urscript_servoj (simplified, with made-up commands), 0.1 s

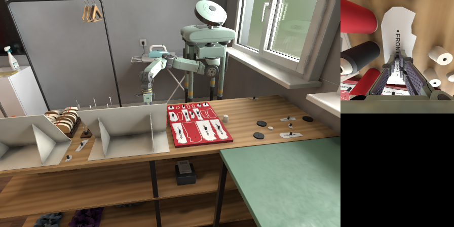R joints 95 105 -97 76 -70 79 66, 591 -504 49, 14 0 -99, -99 -6 -14, 9. Torso joints 553. Base. Camera 1706 -427 666, -87 5 -49, 8 100 -4
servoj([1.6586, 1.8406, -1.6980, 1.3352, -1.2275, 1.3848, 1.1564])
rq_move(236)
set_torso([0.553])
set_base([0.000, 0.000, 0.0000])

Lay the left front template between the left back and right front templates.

servoj([1.7028, 1.9160, -1.6331, 1.4200, -1.1820, 1.4424, 1.1259])
rq_move(255)
